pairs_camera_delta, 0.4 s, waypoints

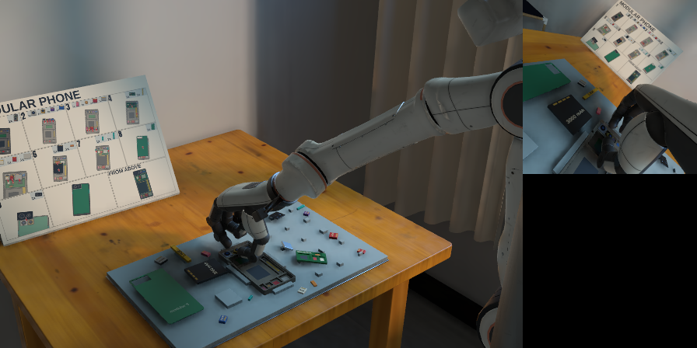R -53 160 1326, -10 84 53, -75 -41 51, 8, tips 24 46 155, 25 87 156, 8 62 106, -14 57 94, -30 56 84. Camera 1511, 0 -89 -45

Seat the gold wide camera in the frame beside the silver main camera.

position x=-5 y=-2 z=+3 grip=+1 thumb thumb_x=+0 thumb_y=+0 thumb_z=+0 index index_x=+0 index_y=+0 index_z=+1 middle middle_x=+0 middle_y=+0 middle_z=+0 little little_x=+1 little_y=-1 little_z=-1
